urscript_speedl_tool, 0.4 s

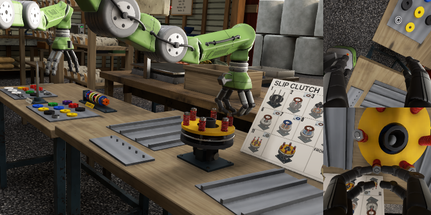R 253 274 1148, 0 100 0, -68 0 74, 14, tips 18 -15 131, 18 15 131, -18 13 130, -18 -12 130. L -427 214 1585, 0 100 0, 46 -1 89, 126, tips 19 74 147, 18 -74 147, -18 -74 146, -18 74 147. Base. Camera 1250, 1 22 98, 100 -6 0

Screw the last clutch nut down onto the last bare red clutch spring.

speedl(in_tool([0.015, -0.031, 0.000, 0.00, 0.01, 2.09]), a=5) # right
rq_move(233) # right
set_thumb([0.000, 0.000, 0.000]) # right
set_index([0.000, 0.000, 0.000]) # right
set_middle([0.000, 0.000, 0.000]) # right
set_ring([0.000, -0.002, 0.000]) # right
speedl(in_tool([0.000, 0.000, 0.000, 0.00, 0.00, 0.00]), a=5) # left
rq_move(0) # left
set_thumb([0.000, 0.000, 0.000]) # left
set_index([0.000, 0.000, 0.000]) # left
set_middle([0.000, 0.000, 0.000]) # left
set_ring([0.000, 0.000, 0.000]) # left
set_base([0.000, 0.000, 0.000])
